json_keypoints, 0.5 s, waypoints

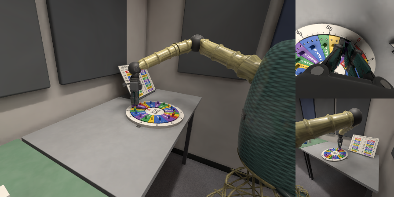R 800 -203 51, -3 1 -100, 25 -97 -2, 11. Camera 353 644 417, 36 -87 -33, -92 -40 5
{"arm": {"points": [803.6, -204.3, 170.8, 796.2, -188.1, 51.2, 803.8, -217.7, 50.6]}}

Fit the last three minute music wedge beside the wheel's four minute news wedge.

{"arm": {"points": [803.5, -203.7, 160.0, 797.4, -192.6, 40.2, 802.4, -212.0, 39.8]}}
